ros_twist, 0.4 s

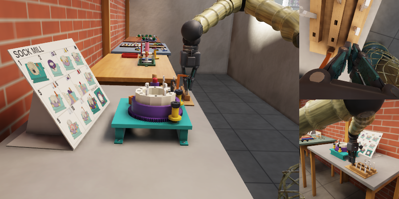R 524 -341 75, 0 0 -100, -100 -2 0, 5. Base. Camera 657 751 346, 3 -95 -30, -100 -4 3

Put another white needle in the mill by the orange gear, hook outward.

twist: {linear: {x: 0.000, y: -0.001, z: 0.030}, angular: {x: 0.00, y: 0.00, z: 0.00}}
gripper: {position: 0.000}
cmd_vel: {linear: {x: 0.000, y: 0.000}, angular: {z: 0.000}}
